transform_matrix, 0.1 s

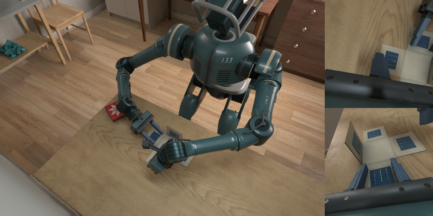R 454 -92 16, 8 87 -48, 100 -9 1, 55. L 582 -27 54, 2 -50 -87, -100 1 -3, 0. Base. Camera 884 242 878, -53 -36 -77, -53 85 -3
right matrix: 0.038 0.996 0.081 0.454 0.478 -0.090 0.874 -0.092 0.878 0.005 -0.479 0.016; gripper: 0.055
left matrix: -0.025 -0.999 0.019 0.582 -0.866 0.013 -0.500 -0.027 0.499 -0.029 -0.866 0.054; gripper: 0.000
base: 0.000 0.000 0.000

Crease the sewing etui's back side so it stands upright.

right matrix: 0.039 0.996 0.078 0.453 0.495 -0.087 0.865 -0.092 0.868 0.005 -0.497 0.008
left matrix: -0.038 -0.998 0.040 0.599 -0.865 0.012 -0.501 -0.028 0.500 -0.054 -0.865 0.030
